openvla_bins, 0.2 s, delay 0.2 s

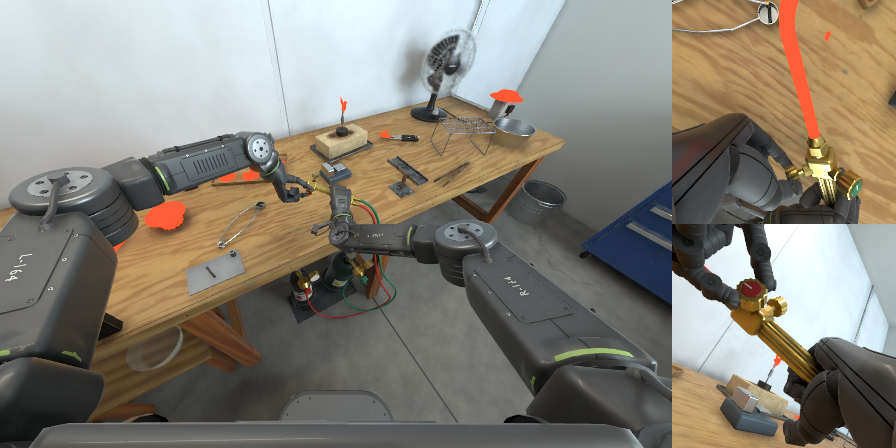R -15 -105 739, -21 -29 93, 10 -96 -27, 0, tips -8 21 100, 16 27 61, 8 28 52, -8 27 53, -16 25 52. L -86 -96 658, 85 13 50, 46 -63 -62, 6, tips 12 -25 104, 13 -51 105, 6 -37 53, -8 -34 48, -18 -34 44. Base. Head 0 49. Camera 1357, 0 -66 -75

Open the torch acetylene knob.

128 128 128 128 128 128 0 128 128 128 128 128 128 128 128 128 128 128 128 128 128 128 128 128 128 123 146 109 0 128 128 128 128 128 128 128 128 128 128 128 128 128 128 128 128 128 128 128 128
